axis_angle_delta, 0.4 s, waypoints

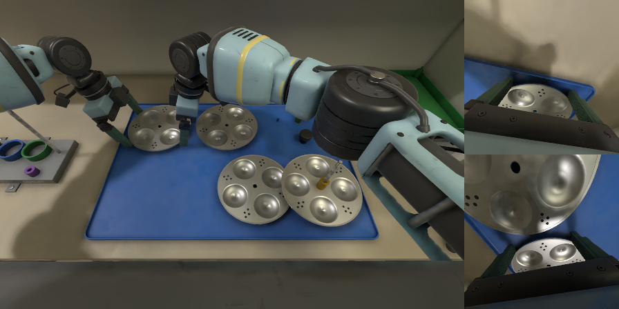R 578 127 21, 0 24 -97, -100 -1 0, 110. L 576 276 20, 0 -25 -97, 100 1 0, 110. Base. Head 0 56. Camera 191 0 442, 56 0 -83, 0 -100 0

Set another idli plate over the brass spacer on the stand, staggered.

right position: -1.0 -1.2 2.5; rotation: 0.99 -0.14 -0.06 0.8
left position: -0.9 -2.4 2.5; rotation: -0.97 -0.01 -0.24 0.7
base: 0.0 0.0 0.0
